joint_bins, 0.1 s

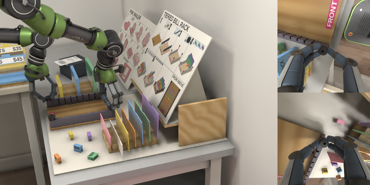R joints -17 41 21 28 -70 68, 612 -40 64, 10 -20 -97, 45 -86 22, 19, tips 0 -19 145, 12 16 146, -12 18 147. L joints -14 -5 89 9 -110 20, 393 135 62, 22 2 -98, -97 -9 -22, 15, tips 0 17 146, 12 -16 147, -12 -15 147. Torso joints 805. Base. Camera 352 -1324 691, 25 88 -41, 95 -29 -5

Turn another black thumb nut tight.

128 128 128 128 128 128 37 128 129 128 128 131 127 128 127 128 128 128 128 128 128 128 1 128 126 127 128 130 127 128 130 127 128 128 128 128
